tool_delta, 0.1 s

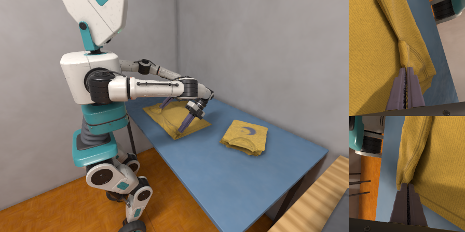R 19 522 744, -62 68 -40, 57 73 37, 2. L -112 519 1046, -70 70 -9, -70 -71 -10, 4. Base. Camera 555, -2 50 87, 100 4 0

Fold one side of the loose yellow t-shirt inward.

R500504499501500500498 L499497501500500500499 B500500500
